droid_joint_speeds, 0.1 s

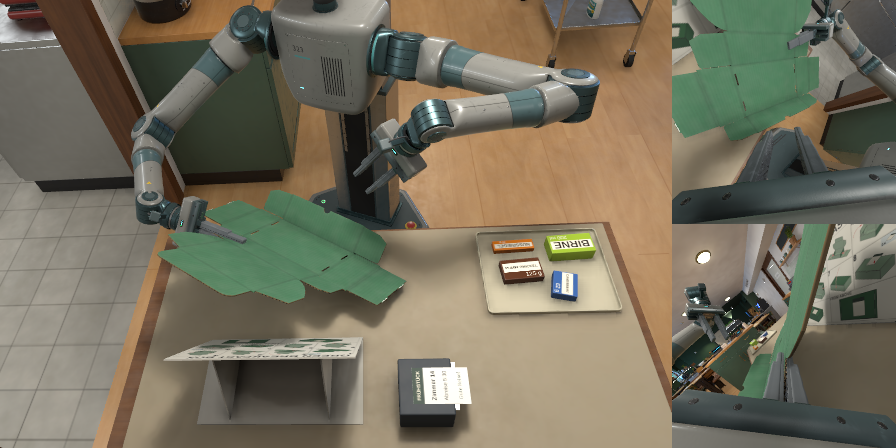R joints 55 35 -58 87 -48 52 -24, 642 2 112, -4 98 -17, 67 -10 -73, 3. L joints 117 77 -101 127 -55 69 25, 438 263 223, 4 -58 -81, -41 -75 52, 39. Torso joints 658. Base. Camera 1229 645 1138, -54 -33 -77, -41 91 -10

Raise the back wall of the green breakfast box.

[0.24, -0.81, 0.04, -1.23, -0.12, 0.81, -1.30, 1.00, -0.35, 0.21, 0.03, -0.42, 0.53, 0.34, -1.79, 0.69, 0.000, 0.000, 0.000, 0.00]
